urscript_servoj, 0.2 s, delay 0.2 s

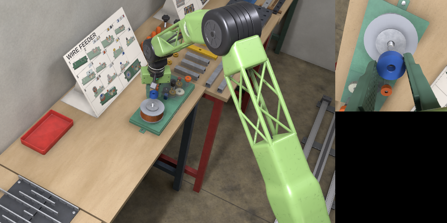R joints 1 47 91 0 41 -159, 940 -19 136, 0 0 -100, 38 92 0, 37. Torso joints 717. Base. Camera -82 691 1352, 55 -42 -72, -53 -84 9
servoj([0.0212, 0.8275, 1.5878, -0.0025, 0.7226, -2.7668])
rq_move(165)
set_torso([0.717])
set_base([0.000, 0.000, 0.0000])

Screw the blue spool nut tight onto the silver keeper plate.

servoj([0.0155, 0.8339, 1.6150, 0.0016, 0.6955, -2.8967])
rq_move(192)
